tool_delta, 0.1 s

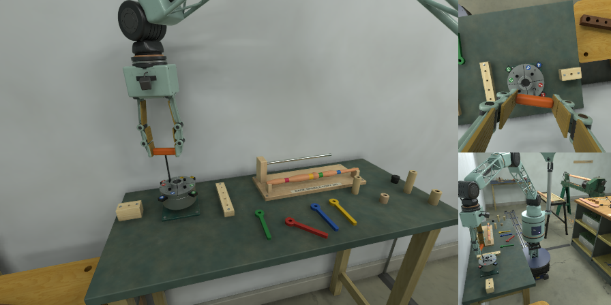R -211 254 632, 0 100 0, -100 0 7, 73. Base. Camera 1325, -2 40 92, 100 4 0

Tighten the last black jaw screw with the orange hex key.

R500500501501500536491 B500500500
